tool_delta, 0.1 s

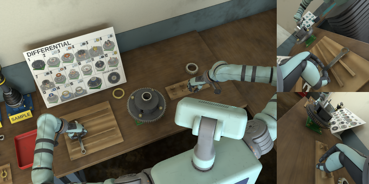R 256 1137 703, 0 100 0, -97 0 23, 0, tips 12 30 105, 13 48 106, 5 37 63. L -287 1166 474, 1 100 -7, -93 -2 -38, 5, tips 14 -26 90, 15 -49 92, 5 -37 54. Base. Camera 1180, -1 85 52, 100 1 0

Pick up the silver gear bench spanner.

R500500500t500501500i500500500m500500500 L500500500500500500504t500503500i500497500m500500500 B500500500
